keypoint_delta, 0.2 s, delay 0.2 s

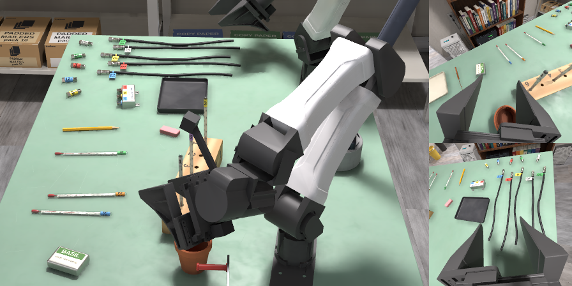R 15 728 1570, -71 65 -27, -30 8 95, 75. L -81 713 890, -75 54 38, 59 30 75, 69. Camera 856, 1 57 82, 100 -1 0

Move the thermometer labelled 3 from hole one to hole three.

L518473484518524484506489540
